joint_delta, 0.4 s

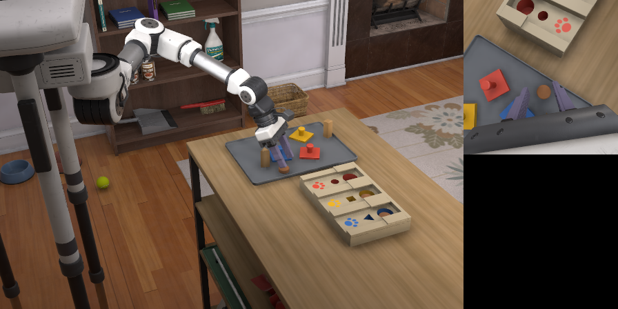R joints -72 98 106 118 96 47 -13, 731 58 47, 36 -25 -90, -57 -82 0, 46. Torso joints 636. Base. Camera 374 -1357 966, 12 84 -53, 99 -16 -4

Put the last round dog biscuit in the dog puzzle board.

R505493510498514495494500 B500500500
